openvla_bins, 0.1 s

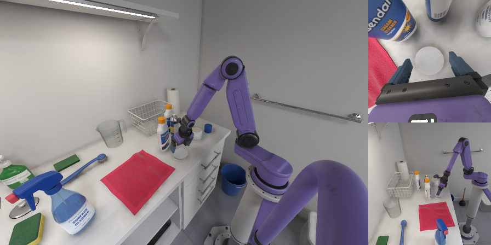R -21 139 729, -19 67 72, 82 -29 49, 94. Camera 547, 0 -86 -51

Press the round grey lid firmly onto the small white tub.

128 128 128 128 128 128 254
